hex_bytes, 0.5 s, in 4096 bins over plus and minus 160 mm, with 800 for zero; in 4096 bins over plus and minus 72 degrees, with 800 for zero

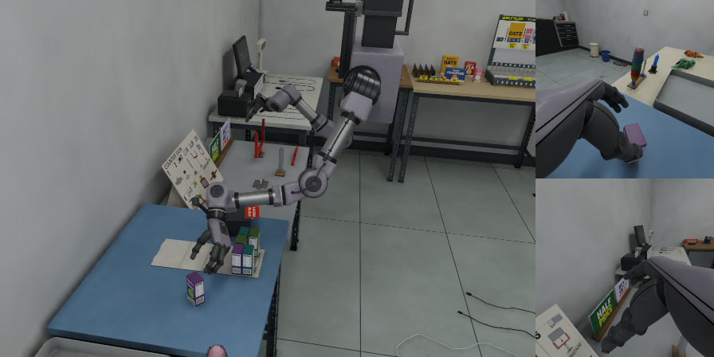R -63 766 2096, -67 71 21, 6 -23 97, 96, tips 15 -12 123, 26 105 124, 5 106 125, -16 106 122, -40 102 103. L -173 904 1153, -50 77 -41, -64 0 77, 68, tips 15 -5 124, 24 -88 125, 5 -89 126, -11 -40 66, -27 -38 60. Base. Camera 1865, 1 47 88, 100 -3 0

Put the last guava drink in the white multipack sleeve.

8008008008008008000008008008008008008008008008008008008008008008007AD8058978008008005BA7FE7D38007FE83180080082E800800800800800800800800800800
